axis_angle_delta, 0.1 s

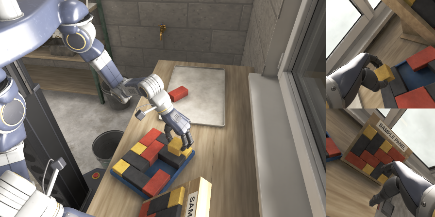R 340 -357 175, 0 0 -100, 100 0 0, 96, tips 15 -12 123, 21 106 124, 4 106 125, -13 107 122, -28 104 102. L 476 28 114, -1 0 -100, -93 37 1, 43, tips 15 -17 124, 24 -75 125, 7 -75 125, -10 -43 56, -22 -42 51. Base. Camera 572 -522 775, -19 73 -66, 98 21 -4

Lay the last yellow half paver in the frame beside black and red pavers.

right position: 0.0 0.0 0.0; rotation: -0.14 -0.99 0.03 0.1
left position: -1.2 -4.2 -0.5; rotation: -0.15 0.09 -0.98 1.5; gripper: 2.8; thumb: 0.4 -4.4 -1.6; index: -0.3 2.4 -0.6; middle: -0.1 2.2 -0.8; ring: 0.0 0.0 0.0; little: 0.1 0.1 0.0
base: 0.0 0.0 0.0
